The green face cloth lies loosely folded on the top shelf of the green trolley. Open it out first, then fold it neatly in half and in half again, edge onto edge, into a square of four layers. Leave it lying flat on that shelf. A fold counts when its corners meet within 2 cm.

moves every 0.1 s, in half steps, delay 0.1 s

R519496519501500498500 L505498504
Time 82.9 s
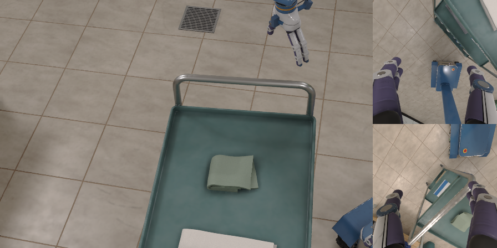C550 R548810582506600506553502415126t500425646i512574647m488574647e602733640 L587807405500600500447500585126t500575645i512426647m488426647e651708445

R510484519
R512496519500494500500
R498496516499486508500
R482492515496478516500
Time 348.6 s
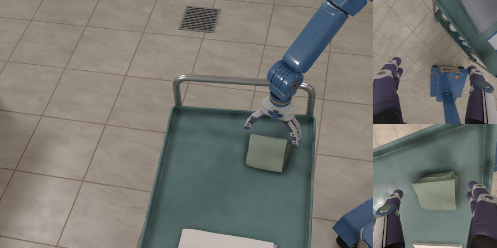C550 R535847532490599503593511465126t500426646i512573646m488574647e599738567 L586857405500600500447500585126t500575645i512426647m488426647e651760445

R502506505
hold
hold
hold
R503508503
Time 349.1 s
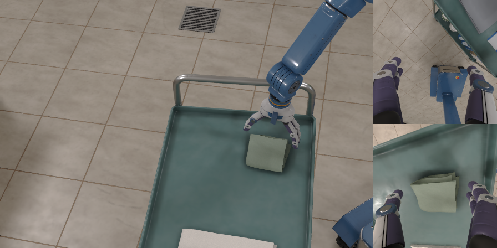C550 R535848532490599503594511467126t500426646i512573646m488574647e598739567 L586857405500600500447500585126t500575645i512426647m488426647e651760445

R502518505501500503500
R502522505
R503522503
R503518503
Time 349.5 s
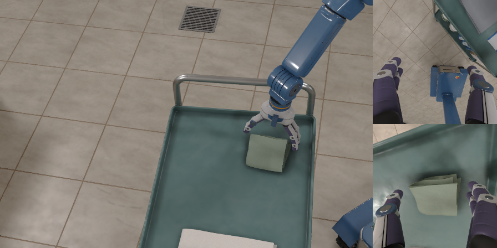C550 R535852532489599504594512467126t500426646i512573646m488574647e597740566 L586857405500600500447500585126t500575645i512426647m488426647e651760445

R501514504t500502500i500499500m500499500
R501508504t500504501i500496501m500497501
R503504503t500504500i500496500m500496500
R503500503t500501500i500498500m500499500
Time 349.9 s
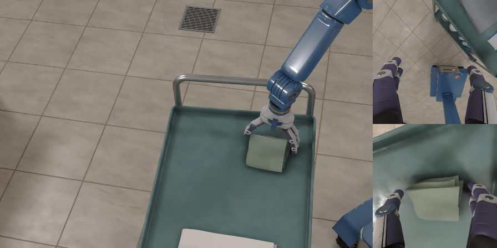C550 R534855532489599504594512467126t500428646i512572647m488572647e595742565 L586857405500600500447500585126t500575645i512426647m488426647e651760445

Rt500505501i500496501m500496501
Rt500503500i500497500m500496500
R503498503t500503499i500496499m500497499
R505498504501502503500t500502499i500497499m500498499
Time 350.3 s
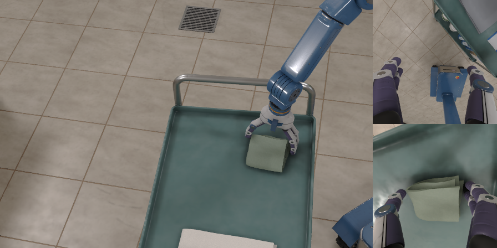C550 R534855532489599503594512467118t500432647i512567647m488568648e595742565 L586857405500600500447500585126t500575645i512426647m488426647e651760445

Rt500502499i500497499m500497499
R506496502t500502500i500499500m500499500
R508498503t500503501i500496501m500497501
Rt500508502i500492502m500493502
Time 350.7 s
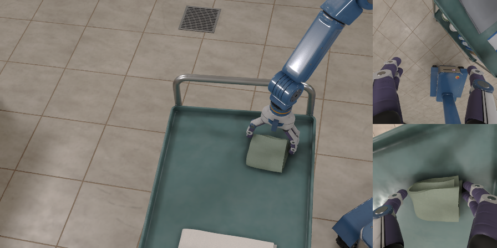C550 R535855532488599504593513466112t500435645i512563646m488564647e596742564 L586857405500600500447500585126t500575645i512426647m488426647e651760445

Rt500510502i500491502m500491502
Rt500505501i500496501m500496501
R501498504t500494499i500506499m500505499
R501494504500500500500t500488498i500512498m500511498
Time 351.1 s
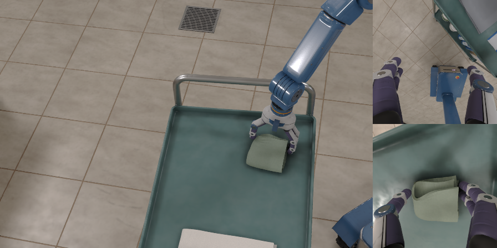C550 R535855532488599504593513466097t500443647i512556648m488557649e596741564 L586857405500600500447500585126t500575645i512426647m488426647e651760445

R502490505t500489498
R503484503498500499500t500492499i500509499m500508499
R503478503t500497500i500504500m500503500
R502468505t500496500i500504500m500504500
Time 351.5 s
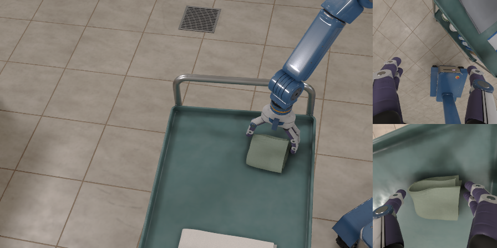C550 R535854532488599503593512466121t500430646i512568647m488568647e597741565 L586857405500600500447500585126t500575645i512426647m488426647e651760445

R502462505501500498500
R503464503i500502500
R503470503
R502482505
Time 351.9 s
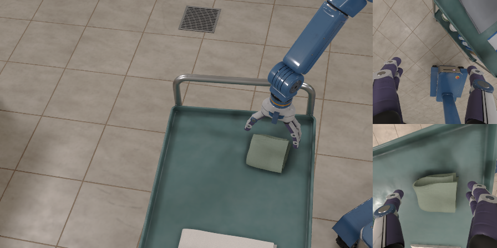C550 R535847532489599503594511467126t500427646i512572646m488572647e599738567 L586857405500600500447500585126t500575645i512426647m488426647e651760445

hold
hold
R501498503
Rt500505500i500495500m500495500
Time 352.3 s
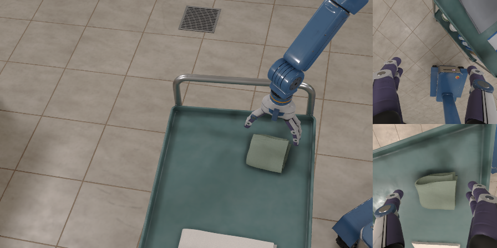C550 R535845532490599503594511467126t500426646i512573646m488573647e600737568 L586857405500600500447500585126t500575645i512426647m488426647e651760445

R508498501499500496500
R513500498497500490500t500505500i500495500m500496500
R516500497496500488500t500503500i500495500m500496500
R516500497494500487500t500503500m500496500
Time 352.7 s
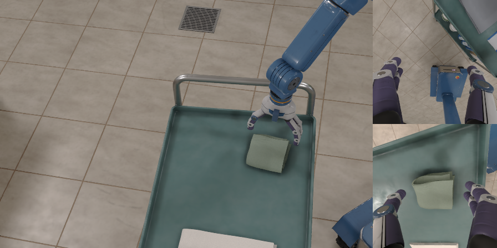C550 R536845531494600502594506467118t500432646i512567647m488567647e600738567 L586857405500600500447500585126t500575645i512426647m488426647e651760445

R517500495494500487500t500503500
R517500495496498488500t500501500i500498500
R516500497496498488500t500505501i500495501m500496501
R514500497496500488500t500501500i500499500m500499500
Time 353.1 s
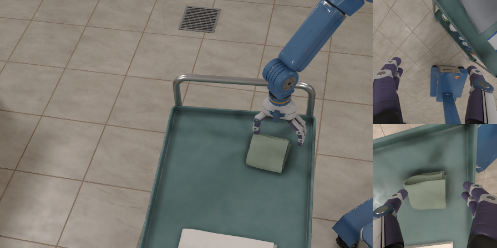C550 R540846529503600498595496468111t500435646i512563647m488563647e598739568 L586857405500600500447500585126t500575645i512426647m488426647e651760445

R510508502t500505501i500496501m500496501
R505518504t500498499i500503499m500502499
R502520507m500502499
R499516508i500503499
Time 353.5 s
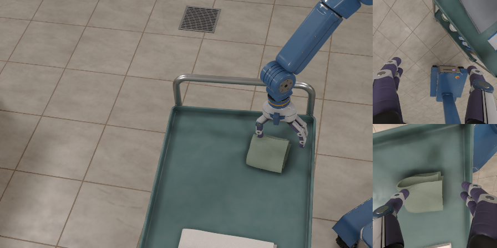C550 R541848529508600497594491468107t500437646i512561647m488562647e596741567 L586857405500600500447500585126t500575645i512426647m488426647e651760445

R499512508
R500510506
R501504504
hold
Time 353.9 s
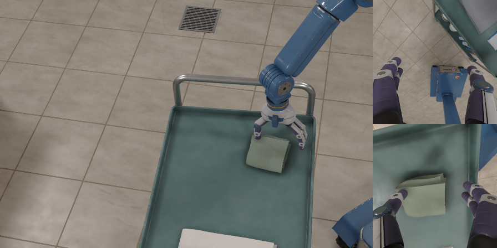C550 R540851530508600497594491468111t500435645i512563646m488563647e595742567 L586857405500600500447500585126t500575645i512426647m488426647e651760445

R502494505
R502488505
R502480505
R501472504
